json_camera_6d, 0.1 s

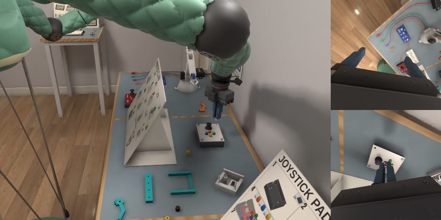R 207 20 1176, -1 87 49, 62 39 -68, 7. L -149 -486 1646, 0 86 50, 70 36 -62, 110. Base. Camera 1503, 0 -87 -49
{"right": {"position": [0.207, 0.020, 1.176], "rotation": [0.787, -0.295, 0.541, 0.616, 0.391, -0.684], "gripper": 0.007}, "left": {"position": [-0.149, -0.486, 1.646], "rotation": [0.712, -0.356, 0.605, 0.702, 0.357, -0.616], "gripper": 0.110}, "base": [0.000, 0.000, 0.000]}

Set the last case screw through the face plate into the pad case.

{"right": {"position": [0.217, 0.013, 1.216], "rotation": [0.658, -0.366, 0.659, 0.753, 0.321, -0.574], "gripper": 0.000}, "left": {"position": [-0.149, -0.486, 1.646], "rotation": [0.712, -0.356, 0.606, 0.702, 0.357, -0.616], "gripper": 0.110}, "base": [0.000, 0.000, 0.000]}
